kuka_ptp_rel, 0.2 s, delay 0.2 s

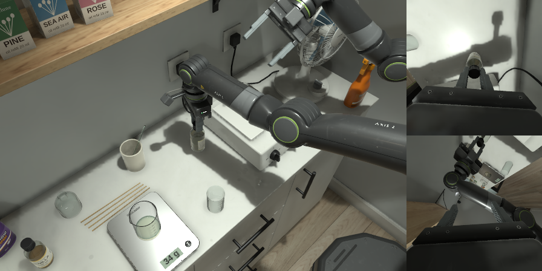R joints 71 -16 63 48 -84 -78, 617 228 382, 9 87 -48, -80 -23 -56, 80. L joints 67 23 24 17 -92 -115, 717 357 117, 0 0 -100, 95 -31 0, 25. Torso joints 775. Camera 196 775 868, 49 -41 -77, -66 -75 -1

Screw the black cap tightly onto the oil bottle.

L: GRIP(56.3)
